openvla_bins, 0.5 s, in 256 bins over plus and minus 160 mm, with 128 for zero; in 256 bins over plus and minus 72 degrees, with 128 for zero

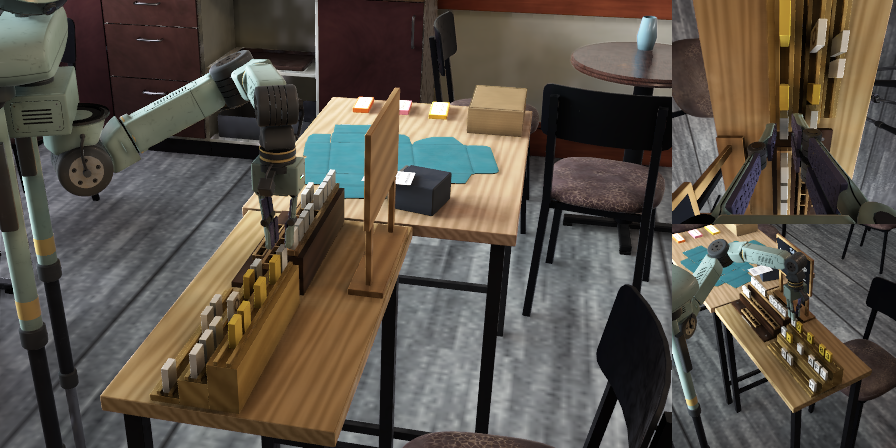R -100 22 1574, 0 90 43, -97 -10 21, 19. Base. Camera 852, 0 -90 -43

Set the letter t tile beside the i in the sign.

128 144 135 128 128 128 39 128 128 128
